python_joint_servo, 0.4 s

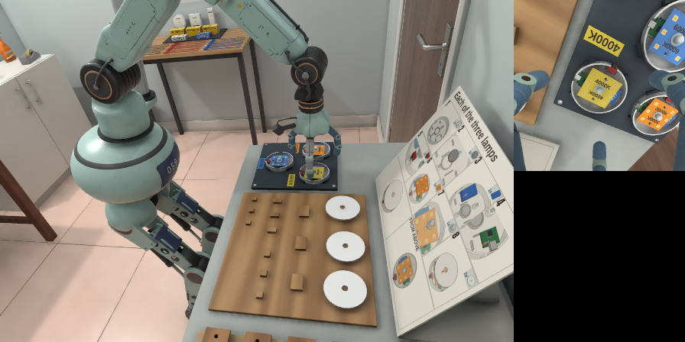R joints 5 36 93 1 43 -94, 518 -49 70, -1 0 -100, 3 100 0, 119, tips 0 -68 146, 58 34 147, -59 34 147. Torso joints 264. Base. Camera 596 -784 617, -25 75 -61, 97 20 -14
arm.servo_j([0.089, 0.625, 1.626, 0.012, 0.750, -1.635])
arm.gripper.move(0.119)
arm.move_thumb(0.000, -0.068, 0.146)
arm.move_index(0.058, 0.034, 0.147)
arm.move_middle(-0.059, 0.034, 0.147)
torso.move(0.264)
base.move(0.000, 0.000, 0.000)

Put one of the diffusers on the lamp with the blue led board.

arm.gripper.move(0.097)
arm.move_thumb(0.000, -0.057, 0.147)
arm.move_index(0.050, 0.028, 0.147)
arm.move_middle(-0.049, 0.029, 0.147)
